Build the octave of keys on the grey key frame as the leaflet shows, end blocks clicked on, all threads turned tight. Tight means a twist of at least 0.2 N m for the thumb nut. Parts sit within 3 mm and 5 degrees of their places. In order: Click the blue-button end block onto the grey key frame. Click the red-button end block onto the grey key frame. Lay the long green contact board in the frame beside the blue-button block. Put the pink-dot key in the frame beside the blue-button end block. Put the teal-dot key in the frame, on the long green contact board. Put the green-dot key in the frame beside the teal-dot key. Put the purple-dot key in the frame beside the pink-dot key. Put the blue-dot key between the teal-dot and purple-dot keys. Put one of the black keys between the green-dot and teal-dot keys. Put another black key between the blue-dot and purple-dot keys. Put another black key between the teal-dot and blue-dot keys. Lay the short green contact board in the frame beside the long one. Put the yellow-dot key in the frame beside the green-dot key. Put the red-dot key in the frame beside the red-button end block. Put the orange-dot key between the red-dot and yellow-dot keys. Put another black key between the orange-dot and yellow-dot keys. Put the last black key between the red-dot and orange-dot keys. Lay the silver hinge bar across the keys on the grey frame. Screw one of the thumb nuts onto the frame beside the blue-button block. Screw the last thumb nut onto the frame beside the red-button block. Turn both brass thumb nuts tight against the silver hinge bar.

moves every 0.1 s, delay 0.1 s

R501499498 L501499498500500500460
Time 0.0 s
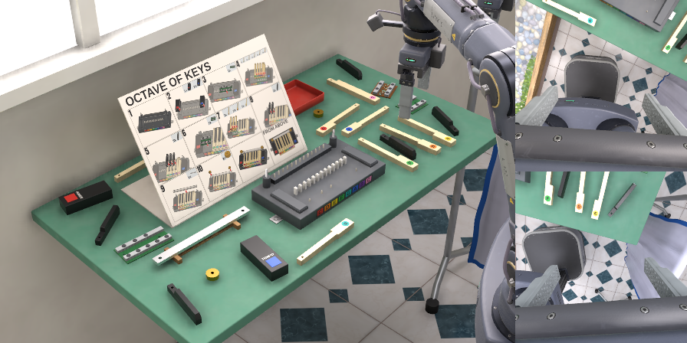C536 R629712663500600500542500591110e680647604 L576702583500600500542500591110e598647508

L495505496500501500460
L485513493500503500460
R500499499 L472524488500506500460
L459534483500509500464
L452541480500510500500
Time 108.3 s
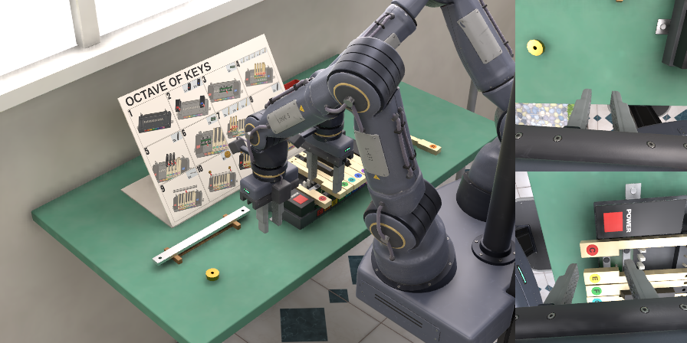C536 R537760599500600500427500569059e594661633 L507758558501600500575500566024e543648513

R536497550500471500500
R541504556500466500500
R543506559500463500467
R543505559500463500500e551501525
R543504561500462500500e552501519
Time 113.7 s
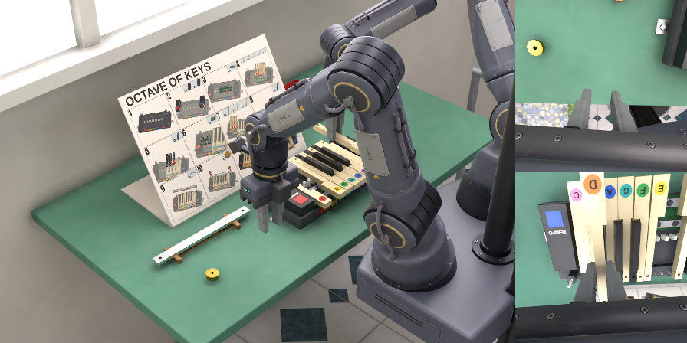C536 R537754628499600501430500428011e603669653 L507758559500600500575500566024e543648513

R461512463
R474518475499501500500
R488520488
R497516497
R501508500
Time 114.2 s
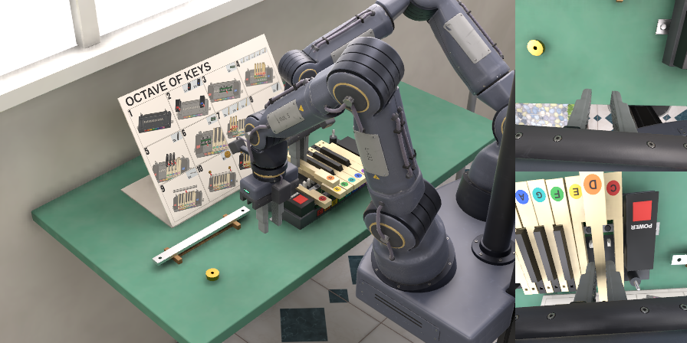C536 R522761614501600500429501430011e588675647 L507758558501600500575500566024e543648513

hold
hold
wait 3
R502499501
hold
hold
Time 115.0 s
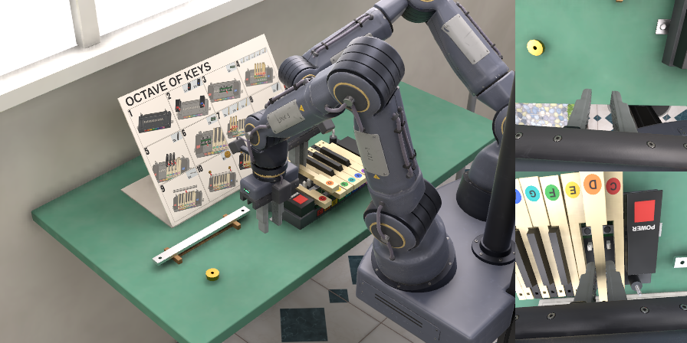C536 R523763614500600500429500430011e587676648 L507758558501600500575500566024e543648513

hold
R501506499
R502513499500499501500
R502514499
R501511500
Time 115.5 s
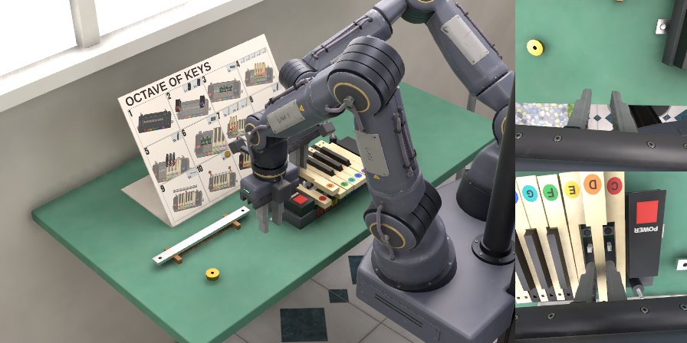C536 R523766614500600500429500429011e587677648 L507758558501600500575500566024e543648513

R501509500
R501508500
R501505500
hold
hold
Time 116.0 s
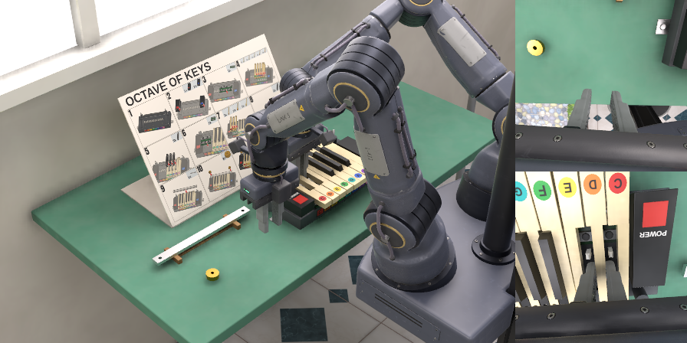C536 R523770614500600500429500429011e585679648 L507758558501600500575500566024e543648513

R501500500500500500510
R501500500500500500505
hold
hold
hold
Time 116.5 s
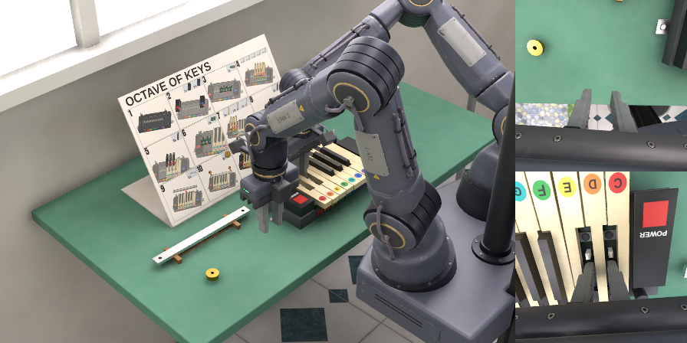C536 R523771614500600500429500429016e585679648 L507758558501600500575500566024e543648513

hold
R501493500 L506499505
R501481500 L514500515
R503471504e512490503 L525500529
R505466512501501501500e517488505 L535500544
R510472529502502502500 L541501552500501500500
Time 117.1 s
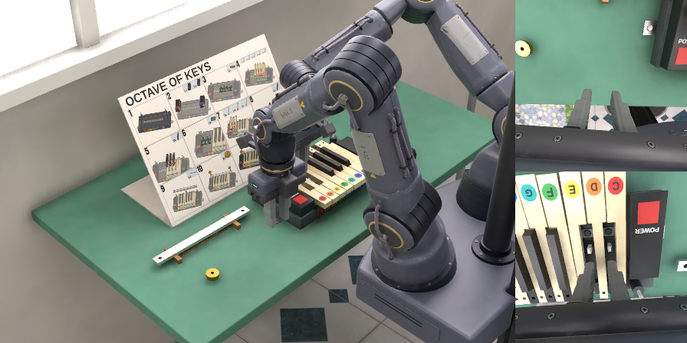C536 R523762615500600500429500429016e590675649 L514758567500600500575500566024e540648517

R516482549504503503500 L545501555501502500500
R520493564505503504500 L546500555
R521499569505504505500 L546500555501501500500
R522503571505504505508 L546500556
R524505571505504505500 L546499557501501499500
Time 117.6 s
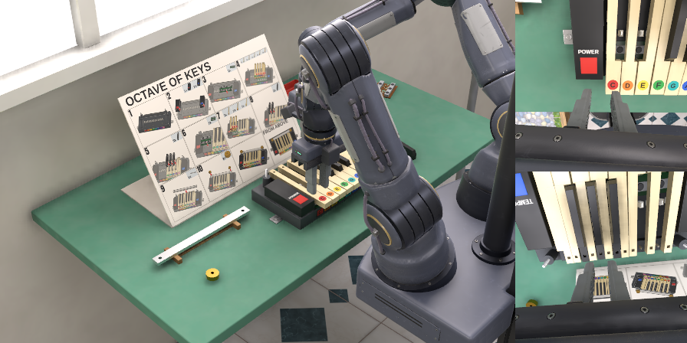C536 R531756644493599508425500434016e609670658 L537759596500600500577500564024e532650539

R523504570506504505500 L545498556500501499500e499511556
R523504569506504504500 L544499555500501500500
R522505570506504504500 L545499556501501500500
R522506570506504505500 L545500556501501500500
R523507570506504505500e522510514 L545501556501501500500
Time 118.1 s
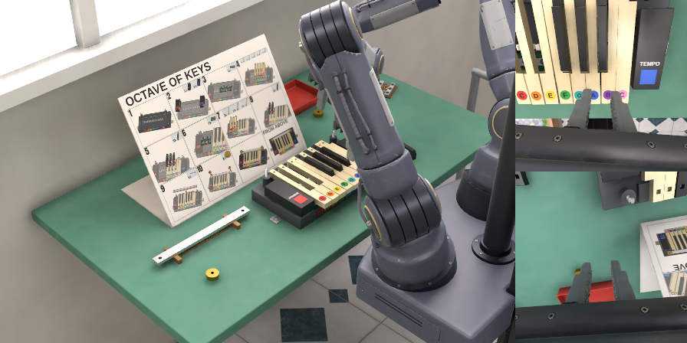C536 R542759677486598517421500438024e622670663 L557759622500600499578500563024e535655563

R523507569506504504500e519513515 L544503555501501500500
R523507570507504504500e516515515 L543505553501502500500
R522506568507504504500 L538507547
R522506568506504504500 L530506538
R521507567506503504500 L520505526
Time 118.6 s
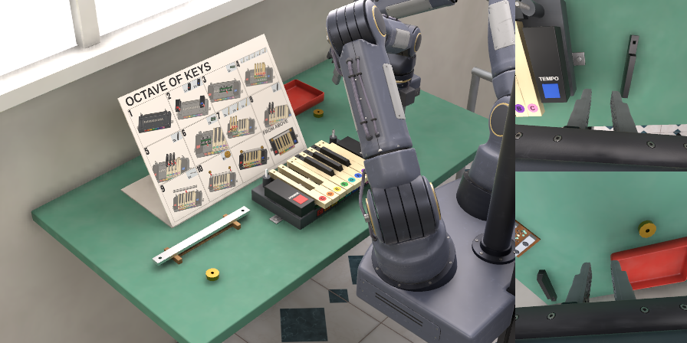C536 R555763718480594529417500445024e633678672 L582761653500600499579501561024e551669592

R520506565507503504500 L511503514
R520505562507504503500 L504501506
R516504549505503503500
R511503534504502502500
R505501518 L500499498
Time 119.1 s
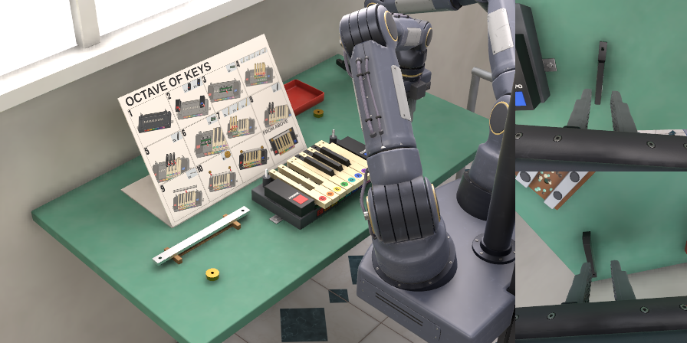C536 R565767749477589539414500449024e635689678 L586762659500600500579500561024e554672595

R501499507501501501500
hold
hold
hold
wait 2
R499498497 L499499498
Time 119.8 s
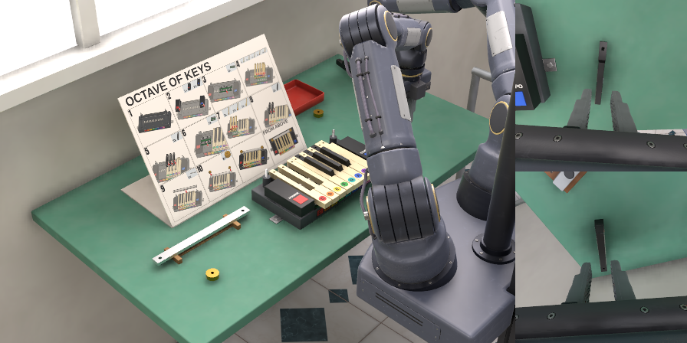C536 R566767753476588540413499450024e635690679 L586762658500600500579500561024e554671595

R498498497
L499499498
hold
hold
L500510498500501499500
L500520498
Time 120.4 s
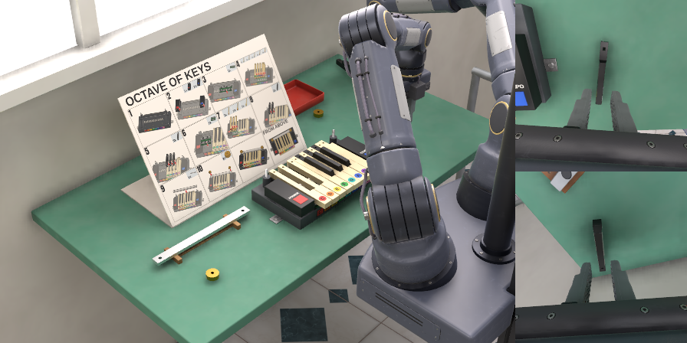C536 R565767752476588540413499450024e635690679 L586762658500600500579500561024e553672595

L500528497
L500529498e499514511
L500525498e499513510
L500518499e500510507
L501509498e501506504
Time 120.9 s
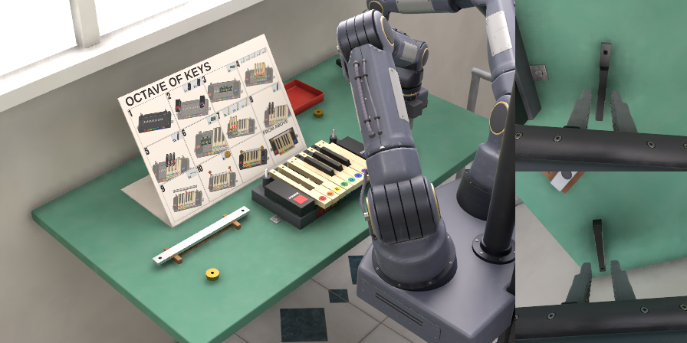C536 R565767752476588540413499450024e635690679 L586776658501600500580500560024e553678599

L500502499
L500499499
hold
L500499499500500500475
hold
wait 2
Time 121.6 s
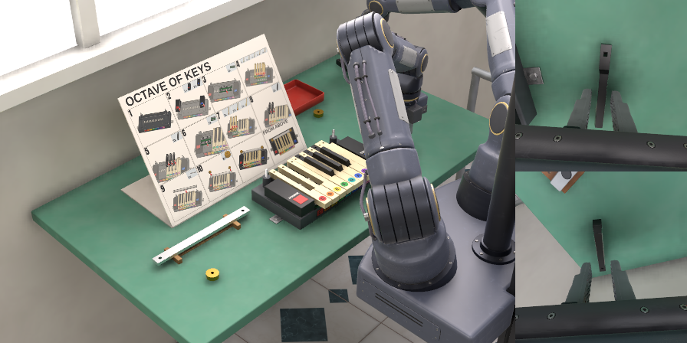C536 R565767752476588540413499450024e635690679 L586778658501600500580500560016e553678599

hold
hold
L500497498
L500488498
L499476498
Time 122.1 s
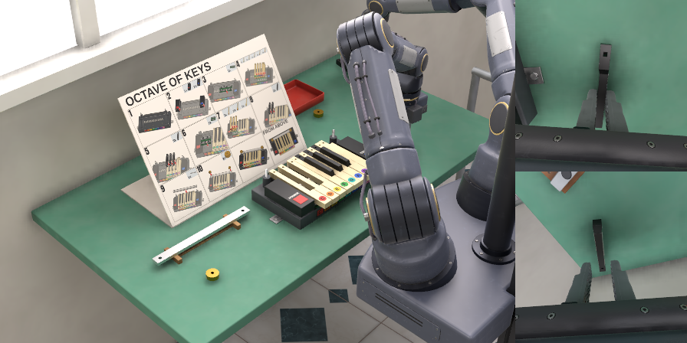C536 R565767752476588540413499450024e635690679 L586777658501600500580500560010e553678599

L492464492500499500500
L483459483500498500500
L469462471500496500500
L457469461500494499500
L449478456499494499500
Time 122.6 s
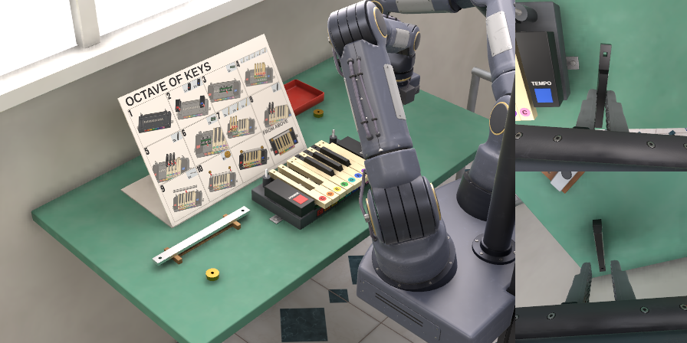C536 R565767752476588540413499450024e635690679 L574758647501600501576499565012e544663583

L446484456499496500500e467481454
L442490457499497500500
L442495460499497500500
L439496460499497501500
L442497463
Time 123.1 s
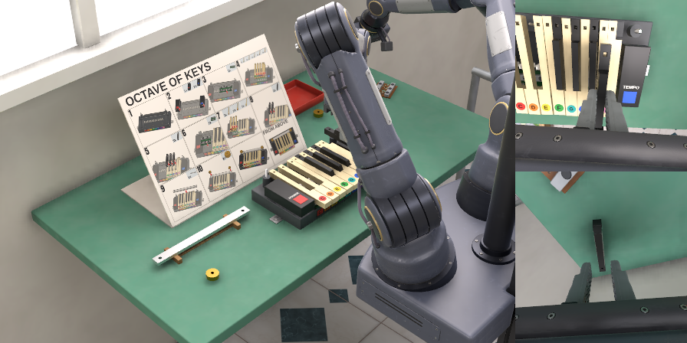C536 R565767752476588540413499450024e635690679 L548753628502600500572499569010e532656563

L448503468500499501500
L459510476500499501500
L475515485
L489517493
L498512497
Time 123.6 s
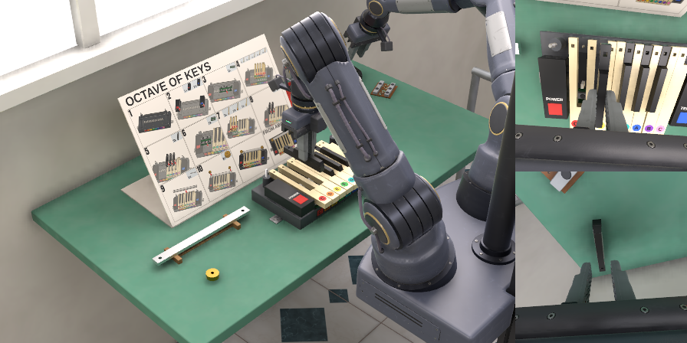C536 R565767752476588540413499450024e635690679 L526758615500600500571500570010e525655551

hold
hold
hold
R498509504501500500500 L500507500
R496519509501500499500 L500514500500499500500
R494524510 L499516499
